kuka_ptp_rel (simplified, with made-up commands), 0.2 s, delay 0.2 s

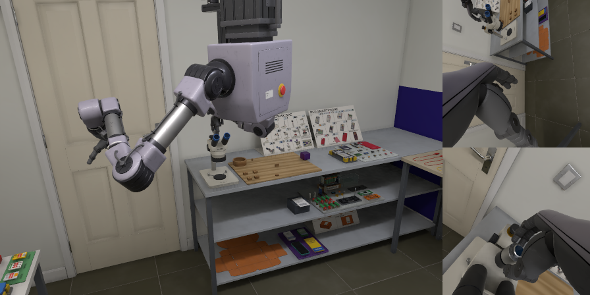R joints 16 21 90 0 -76 34, 549 -466 1091, -1 -1 -100, 82 -57 0, 42, tips 15 18 124, 23 75 125, 5 75 125, -11 40 65, -27 38 58. L joints 8 49 127 68 -90 -59, 450 359 1212, 34 25 -91, -12 97 22, 96, tips 15 12 123, 26 -106 124, 5 -106 125, -16 -106 122, -40 -102 103. Torso joints 762. Base. Camera -615 1000 1639, 58 -75 -33, -80 -60 -5

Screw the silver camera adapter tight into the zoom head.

R: PTP_REL {A1 2.49, A2 5.67, A3 -4.17, A4 21.54, A5 -0.26, A6 -26.68}
R: GRIP(42.0)
L: PTP_REL {A1 0.05, A2 -0.02, A3 -0.03, A4 0.00, A5 -0.03, A6 -0.01}
L: GRIP(95.7)
